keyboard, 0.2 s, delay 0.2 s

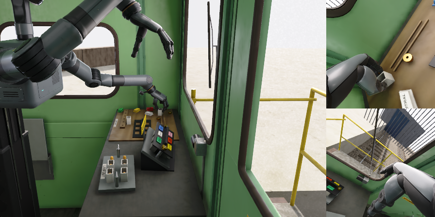R -37 120 947, 0 100 0, 100 0 -6, 96, tips 17 -13 122, 29 106 123, 6 107 125, -18 107 121. L -10 591 1772, 5 98 20, -98 0 22, 21, tips 17 -27 123, 25 -64 125, 6 -65 125, -13 -40 64. Base. Camera 639, 0 31 95, 100 -1 0

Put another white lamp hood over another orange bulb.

L> a5 r17 s22 x14 ring 0 0 -2
